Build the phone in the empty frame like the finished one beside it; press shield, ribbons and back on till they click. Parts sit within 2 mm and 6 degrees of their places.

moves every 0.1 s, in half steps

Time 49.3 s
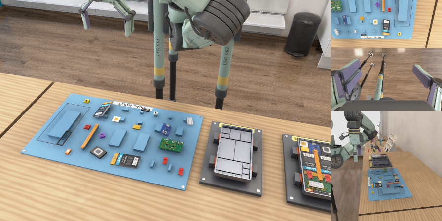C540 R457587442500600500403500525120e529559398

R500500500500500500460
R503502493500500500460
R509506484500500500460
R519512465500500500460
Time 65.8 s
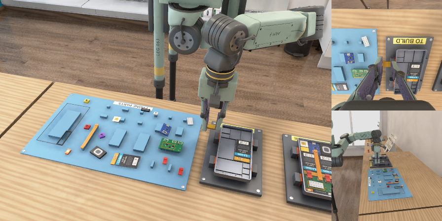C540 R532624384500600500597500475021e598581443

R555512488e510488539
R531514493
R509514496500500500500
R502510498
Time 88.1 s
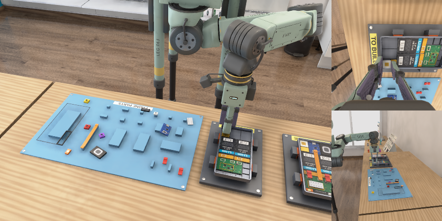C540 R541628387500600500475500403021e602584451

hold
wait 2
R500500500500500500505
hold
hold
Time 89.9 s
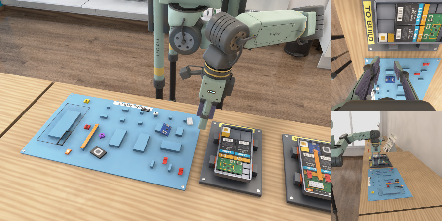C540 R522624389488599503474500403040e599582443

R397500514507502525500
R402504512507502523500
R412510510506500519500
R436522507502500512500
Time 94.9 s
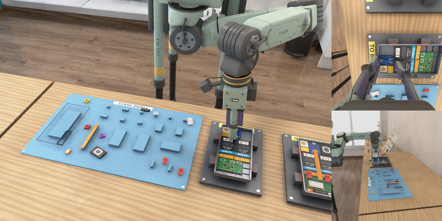C540 R544627384511599498474501403043e600579449

hold
hold
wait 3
R500500500500500502460
R502500500501500506460
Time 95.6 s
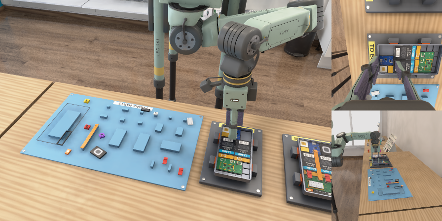C540 R544627384510599498474501403042e600579449

R504500499502500508460
R504500499502500508461
R504500499502500510500
R504500499502500510500
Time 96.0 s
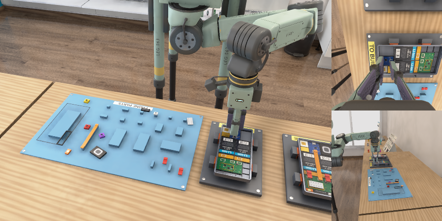C540 R545627384503600499475500403011e601582451

R504502499502500508500
R504502499501500506500
R502506500
R500508500
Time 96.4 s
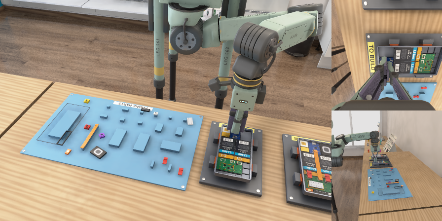C540 R546628383500600500475500403000e602584452

R500512502
R500510500
R500506500
R500502500
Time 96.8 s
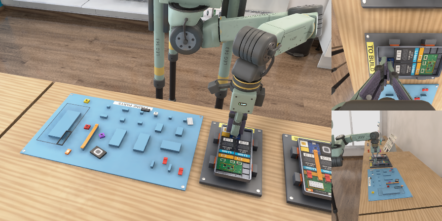C540 R546630383500600500475500403000e602585452

hold
hold
R502502500
R504502499
R504502499
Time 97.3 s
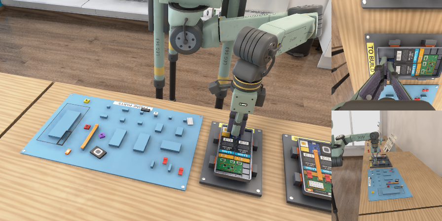C540 R546630383500600500475500403000e603585452

R504502499
hold
hold
hold
R500500500
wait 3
R500492500
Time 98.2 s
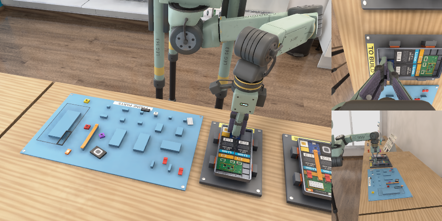C540 R546630383500600500475500403000e603585452

R500486500500500500540
R500482500
R500484500
R500490500
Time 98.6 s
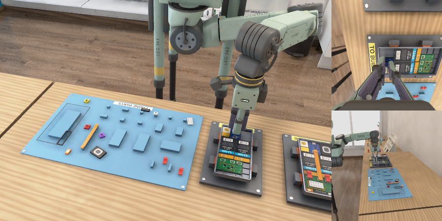C540 R546627383500600500475500403011e602584452

hold
hold
hold
hold
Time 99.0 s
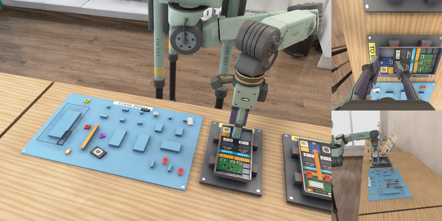C540 R546626383500600500475500403040e602583452

hold
hold
R497500497500500500460
R492502493
R490504492
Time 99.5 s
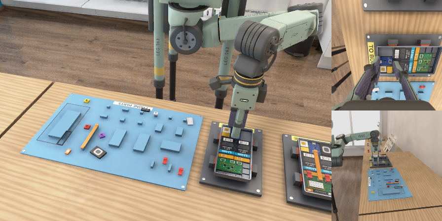C540 R545627383500600500475500403030e602583451

R488504492
R486502491
R486502491
R490502492
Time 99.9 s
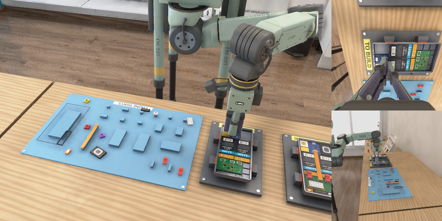C540 R543627381500600500475500403000e601583448

R492504493
R495506495
R498508498
R500510500
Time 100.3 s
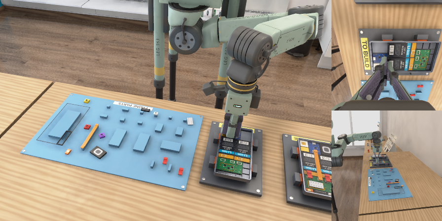C540 R542629380500600500475500403000e600583447

R500510500
R500506500
hold
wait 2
R500502500
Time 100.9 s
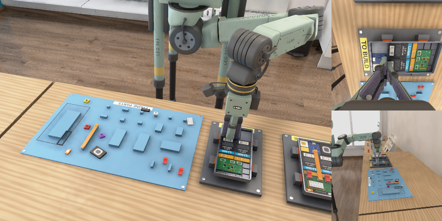C540 R542629380500600500475500403000e601584447

R502504500
hold
hold
hold
R502504500
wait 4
R502498500
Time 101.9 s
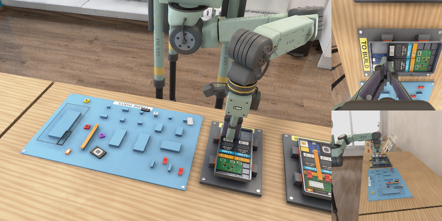C540 R542630380500600500475500403000e601584447

R502490500500500500529
R500482500
R500480500
hold
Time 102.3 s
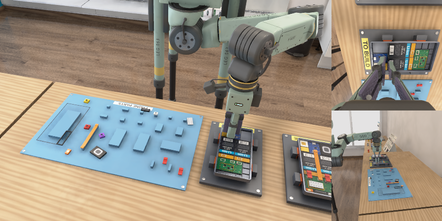C540 R542627380500600500475500403011e600583447

hold
R500500500
hold
hold
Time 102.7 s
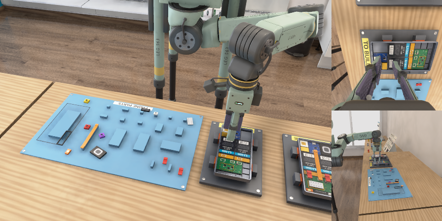C540 R542626380500600500475500403029e600583447

R492494500
R481488498
R458488497500502498500
R431492494500506498504
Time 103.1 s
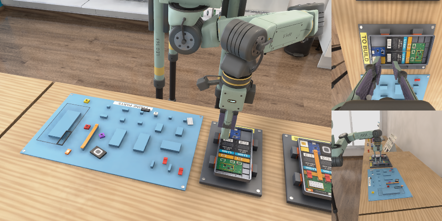C540 R536624379500600500474500404029e599581444

R404498492500510500500
R387500489502514502500
R381500490500516500500
R379500489500516500500
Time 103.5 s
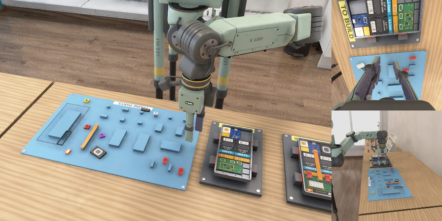C540 R512624377501600500464500407033e589577428

R379500491500518500500
R381500488500518502500
R381500490498518502500
R379500489498518502500
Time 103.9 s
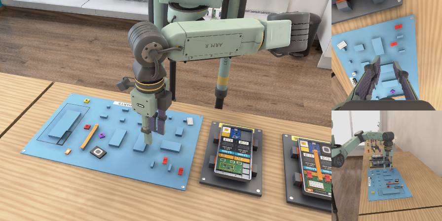C540 R487624375501600500452501412033e573573410

R377500489498518502500
R381500490500516502500
R390502491498514500500
R400508491498510500500
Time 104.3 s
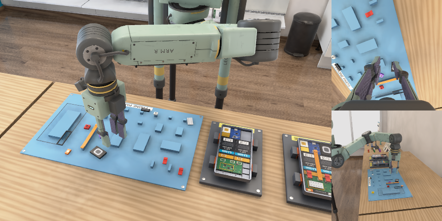C540 R463624372501600500443501418033e551572398

R427520493498506502500
R454534495
R483532495
R495522497
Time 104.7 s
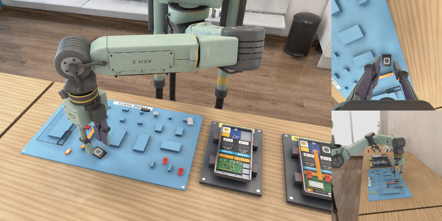C540 R454630371500600500441500419033e542575393

R502510500
R502506500
hold
hold
hold
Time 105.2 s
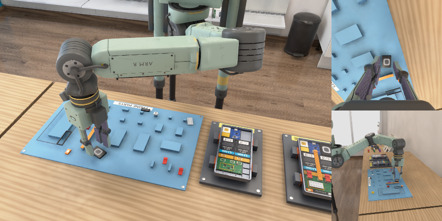C540 R454631371500600500441500419033e542575393

R500508500
R500516500
R500520500
R498516500
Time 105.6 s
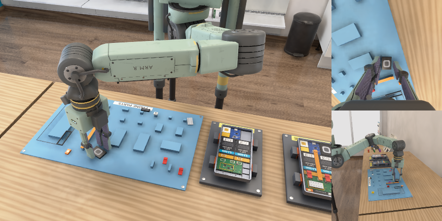C540 R455634371500600500441500419033e542577392

R498510500
R500504500
hold
R500502500500500500491
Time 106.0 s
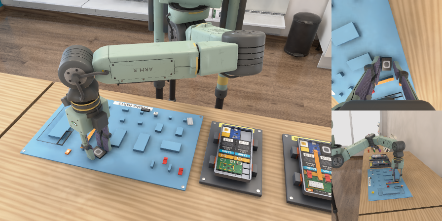C540 R454635371500600500441500419033e543577392

hold
R500500500
hold
hold
hold
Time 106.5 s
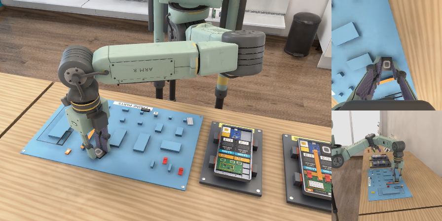C540 R454635371500600500441500419026e542577392

R500494500
R502484500
R506462501
R519444502500502500500
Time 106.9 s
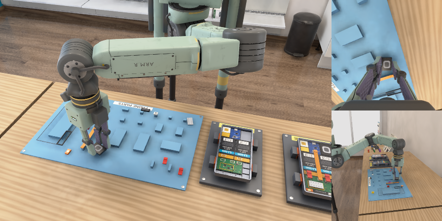C540 R455630371500600500441500419026e543576393

R559450506500514500500
R598468510500526500500
R623488511500536500500
R625498512502544500500
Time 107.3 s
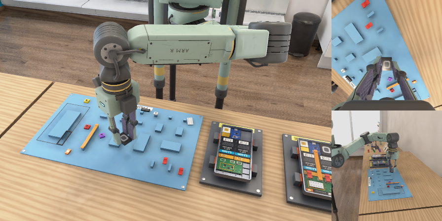C540 R476624374499600499426499433026e558575400

R629502512502550498500
R629502512502552498500
R630500513500554498500e596524576
R630500513500554500500e587504590
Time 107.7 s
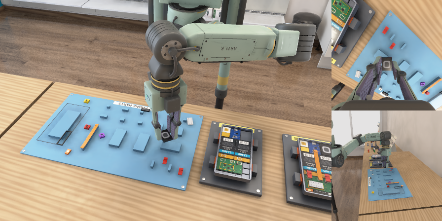C540 R502624376499600499407499465026e579582413

R630500513502554500500e581488603
R627502512502554498500e570500598
R625502512502552498500e558496598
R623502513502548500500e551506596
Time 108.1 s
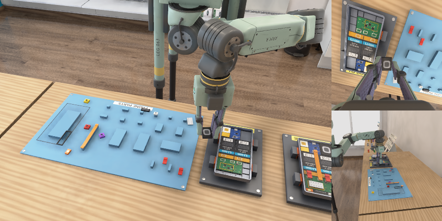C540 R529624379499600500400499502026e595581435

R619500512500540500500e541512585
R608500510500534498500e530498582
R588506508500524498500e518494564
R565512507500514498500
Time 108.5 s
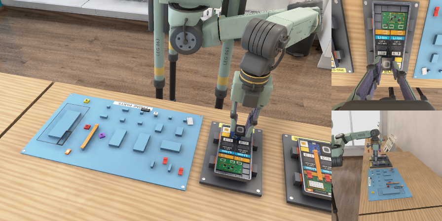C540 R550625382499600500403499523026e602582452

R537516502
R512514499
R500510500
R500508500
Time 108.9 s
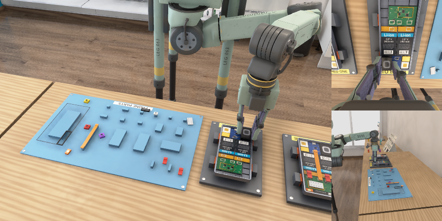C540 R553628382500600500403500525026e603584455

hold
hold
hold
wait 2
R500500500500502500505
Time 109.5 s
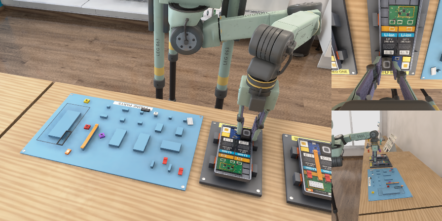C540 R553628382500600500403500525026e603584455

hold
hold
hold
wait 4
R496492501
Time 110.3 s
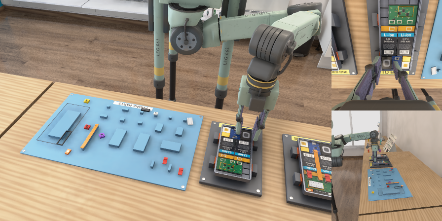C540 R553628382500600500403500525031e603585455

R491482504
R470480512
R448486525500500500488
R424492537
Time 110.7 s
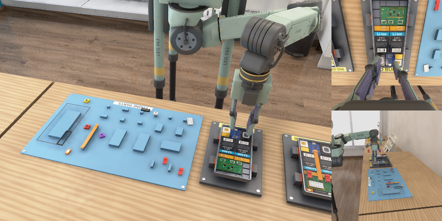C540 R547625384500600500403500525030e602582454

R407496542e484472475
R399500544e481468467
R401500545502498502500e478468462
R402500547e472468457
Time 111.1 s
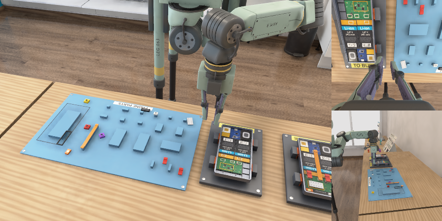C540 R527624393500600500403500525019e598576448

R399500546e465464450
R401500543e464484434
R403500543e457496421
R407502542500500502500e453508414
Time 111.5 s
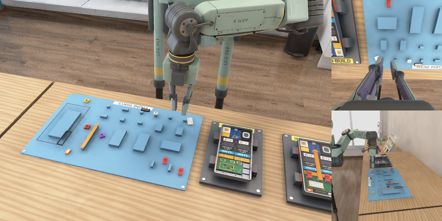C540 R507624403500600500403500524019e591571434

R415504541e450512417
R438516527
R461528518
R481526508
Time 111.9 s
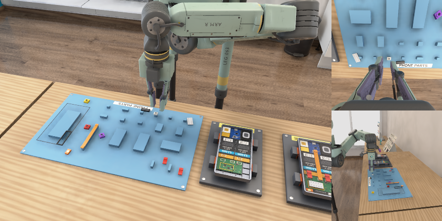C540 R493627409500600500403500524019e582572421

R493518504
R500510500
R500506500
hold
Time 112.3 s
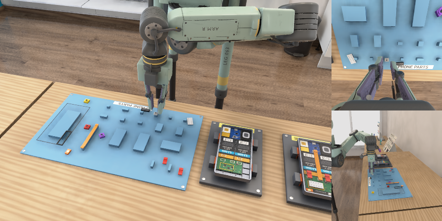C540 R492630409500600500403500524019e582572420

hold
hold
R500508498
R500514500500498500500
R500516500
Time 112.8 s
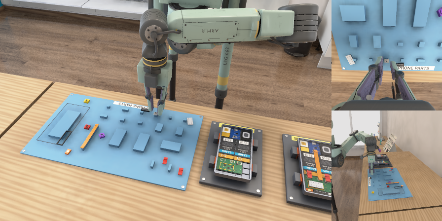C540 R492632409500600500403500524019e582573420

R500512500
R500508500
R500506500
hold
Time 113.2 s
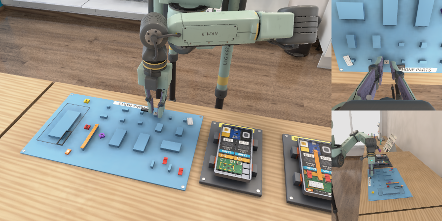C540 R492634409500600500403500524019e582574420

hold
R500500500500500500491
hold
hold
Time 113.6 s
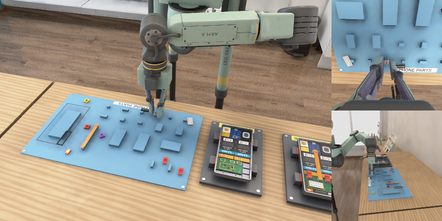C540 R492634409500600500403500524012e582574420

hold
hold
hold
R500494500
R502484500
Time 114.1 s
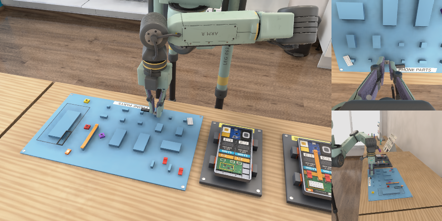C540 R492633409500600500403500524011e582574420

R507466492
R515452483
R536460458
R557478431
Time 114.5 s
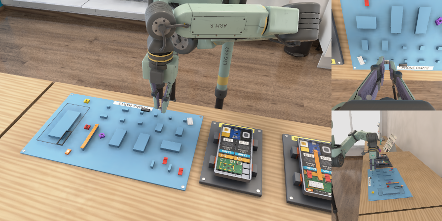C540 R497625403499600500403499524011e584573423

R570492416e532526528
R574498413e528524525
R574500413500502498500e522524518
R576502412e517524513
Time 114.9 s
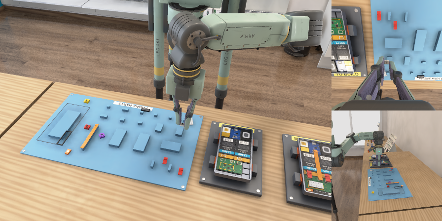C540 R513624385499600501403499524011e590579428

R574502413e512520508
R575500411e506518501
R573500411e503514497
R573502411498502498500e499508494
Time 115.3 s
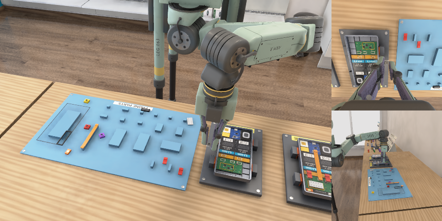C540 R528624367499600501403499525011e592583428

R570502416e496510489
R562502426e493508485
R549508441
R537514453
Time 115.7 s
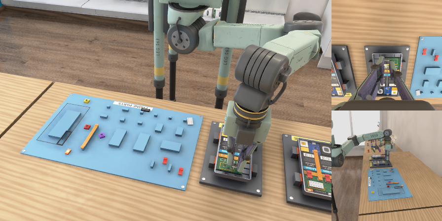C540 R541625353499600501403499525011e590585425

R519516474
R506514489
R500510500
R500508500
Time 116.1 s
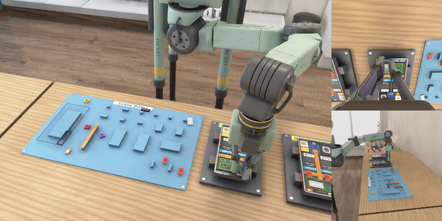C540 R542628351500600500403500525011e590587424

hold
R500502500
hold
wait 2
R500500500500500500505
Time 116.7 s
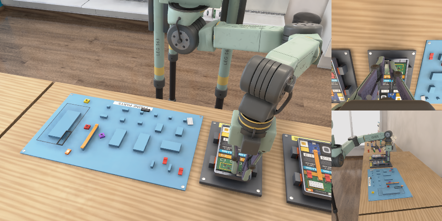C540 R542628351500600500403500525011e590587424

hold
hold
hold
hold
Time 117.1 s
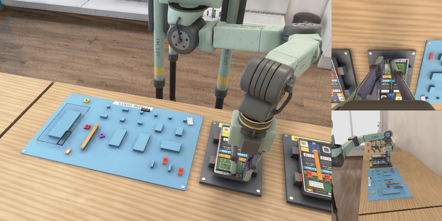C540 R542628351500600500403500525017e590587424

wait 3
R497490503
R491482508
R475480528
R455486550500498500518
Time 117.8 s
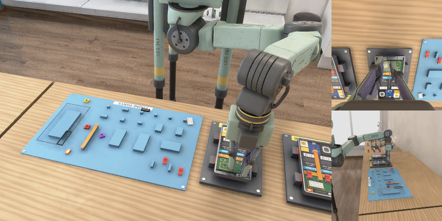C540 R540625353500600500403500525017e590585425

R437490571
R426496583
R419500591
R417500593502498502500
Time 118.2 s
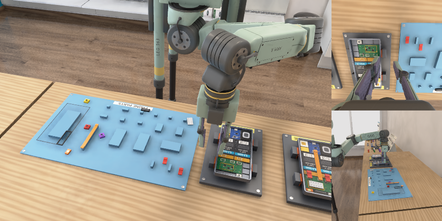C540 R525624370500600499403501524035e591583428

R419500593502496502500
R421500590e487472495
R416500594500498502500
R416500594
